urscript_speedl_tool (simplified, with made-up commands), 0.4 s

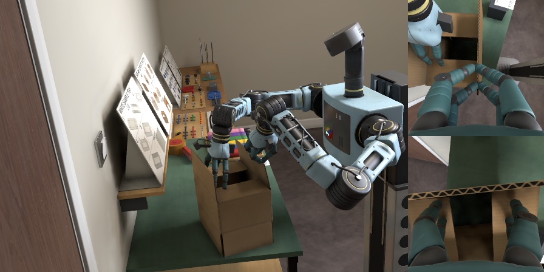R -40 728 1443, -23 97 -5, -22 0 98, 112, tips 18 -66 131, 19 67 131, -19 65 132, -19 -66 131. L 109 636 1381, -16 87 47, 95 0 32, 0, tips 19 5 130, 19 -8 131, -19 -3 129, -19 9 130. Base. Camera 1756, -4 37 93, 99 11 0

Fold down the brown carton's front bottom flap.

right: speedl(in_tool([0.000, 0.000, 0.000, 0.00, 0.00, 0.00]), a=5)
right: rq_move(0)
right: set_thumb([0.000, 0.000, 0.000])
right: set_index([0.000, 0.000, 0.000])
right: set_middle([0.000, 0.002, -0.003])
right: set_ring([0.000, 0.000, 0.000])
left: speedl(in_tool([-0.002, -0.018, 0.004, 0.00, 0.00, 0.00]), a=5)
left: rq_move(254)
left: set_thumb([0.000, 0.000, 0.000])
left: set_index([0.000, 0.000, 0.000])
left: set_middle([0.000, -0.005, 0.000])
left: set_ring([0.000, 0.005, 0.000])
set_base([0.000, 0.000, 0.000])
